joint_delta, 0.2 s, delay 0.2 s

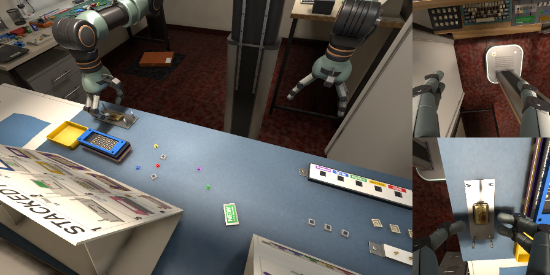R joints -3 19 97 19 -93 3, 400 -338 43, 0 0 -100, 100 -1 0, 50, tips 0 -34 132, 12 33 133, -12 33 133. L joints -46 12 132 9 -85 90, 173 263 62, -1 -1 -100, -13 -99 1, 126, tips 0 75 145, 12 -74 147, -12 -74 147. Torso joints 902. Base. Camera 757 152 471, -61 -27 -75, -37 93 -3

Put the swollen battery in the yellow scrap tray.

R500500500500500500489t500505498i500494498m500494498 B500500500
